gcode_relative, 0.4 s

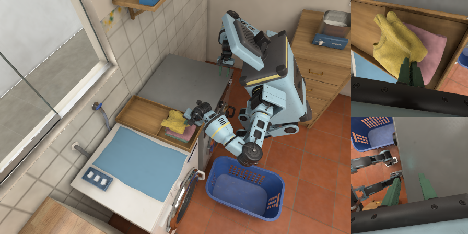R 330 -54 938, -1 27 -96, 99 -12 -4, 40. L 478 408 955, 49 -9 -87, -86 15 -50, 4. Base. Camera 244 1070 2023, 24 -53 -82, -95 -28 -10

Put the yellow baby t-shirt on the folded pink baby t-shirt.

T2 G91 G1 X-7.0 Y1.5 Z-6.9 A0.0 B0.0 C0.0 S0.0
